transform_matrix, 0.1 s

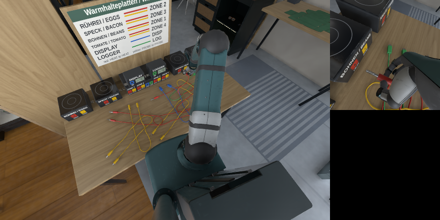R 628 -245 872, 28 48 -83, 10 -88 -47, 1, tips 18 36 105, 20 58 106, 6 45 63. Base. Head -20 60. Camera 3 150 1581, 47 -17 -87, -34 -94 0
matrix: 0.954 0.097 0.283 0.628 -0.053 -0.875 0.480 -0.245 0.295 -0.473 -0.830 0.872; gripper: 0.001; thumb: 0.018 0.036 0.105; index: 0.020 0.058 0.106; middle: 0.006 0.045 0.063
base: 0.000 0.000 0.000
head: -0.349 1.051

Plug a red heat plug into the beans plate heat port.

matrix: 0.952 0.094 0.290 0.638 -0.059 -0.876 0.478 -0.253 0.299 -0.472 -0.829 0.847; gripper: 0.000; thumb: 0.020 0.052 0.096; index: 0.021 0.043 0.097
